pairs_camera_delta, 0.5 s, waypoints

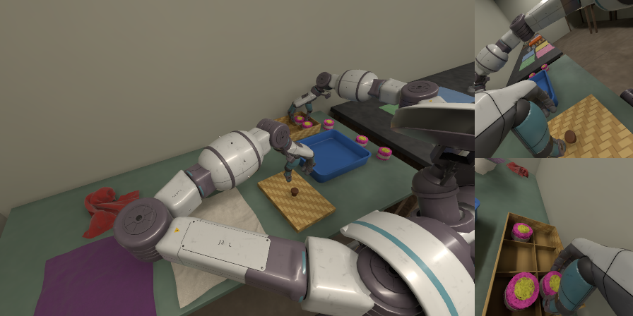R 375 -237 1364, 6 75 65, -99 -4 13, 51, tips 21 21 153, 29 92 154, 5 92 155. L 235 62 880, 6 76 65, -89 34 -32, 62, tips 21 -17 153, 30 -99 155, 6 -99 155. Base. Camera 773, -5 -76 -65

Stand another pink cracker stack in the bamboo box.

R: position x=+0 y=+1 z=+0 rotation rx=+0.0 ry=+0.1 rz=+0.0 grip=+4 thumb thumb_x=+0 thumb_y=-2 thumb_z=+0 index index_x=+0 index_y=+2 index_z=+0 middle middle_x=+0 middle_y=+2 middle_z=+0 | L: position x=+0 y=+0 z=+0 grip=+1 thumb thumb_x=+0 thumb_y=+0 thumb_z=+0 index index_x=+0 index_y=+0 index_z=+0 | base forward=+0 left=+0 turn_left=+0.0
